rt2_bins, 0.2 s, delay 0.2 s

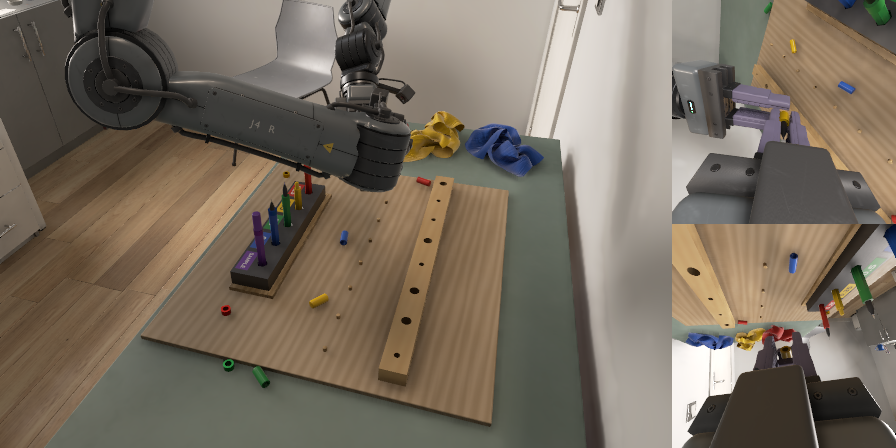R 209 -8 969, -24 66 -71, -94 -34 0, 23. L 200 16 984, 24 -69 -68, -23 64 -73, 14. Base. Camera 397 -755 1426, -25 77 -59, 95 30 -1

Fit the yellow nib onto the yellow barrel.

0 130 125 128 128 128 128 180 127 129 130 128 128 128 255 128 128 128
